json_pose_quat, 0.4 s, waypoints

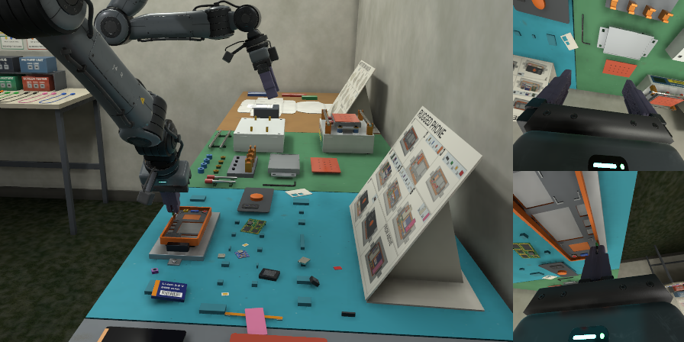R 73 -132 61, 0 50 -86, -100 0 0, 3. L 276 249 260, 34 0 -94, 0 100 0, 94. Base. Camera 324 -1087 458, -7 95 -31, 100 7 1
{"right": {"position": [0.073, -0.132, 0.061], "rotation": [0.184, -0.683, 0.682, 0.184], "gripper": 0.003}, "left": {"position": [0.276, 0.249, 0.260], "rotation": [0.175, 0.002, 0.985, 0.000], "gripper": 0.094}, "base": [0.000, 0.000, 0.000]}

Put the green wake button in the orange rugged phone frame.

{"right": {"position": [0.074, -0.130, 0.059], "rotation": [0.139, -0.693, 0.693, 0.140]}, "left": {"position": [0.276, 0.248, 0.260], "rotation": [0.175, 0.001, 0.985, -0.001]}}
